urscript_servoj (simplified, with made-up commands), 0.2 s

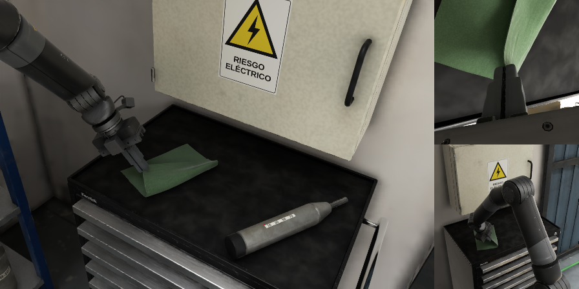R joints 35 25 1 113 -47 44 21, 430 -397 63, -17 -49 -85, -29 -80 52, 2. Camera -328 -345 686, 77 -24 -59, -26 -96 7
servoj([0.6147, 0.4311, 0.0170, 1.9796, -0.8283, 0.7645, 0.3672])
rq_move(251)

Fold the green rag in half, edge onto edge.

servoj([0.5398, 0.4466, -0.0044, 2.0220, -0.9499, 0.7255, 0.4505])
rq_move(255)
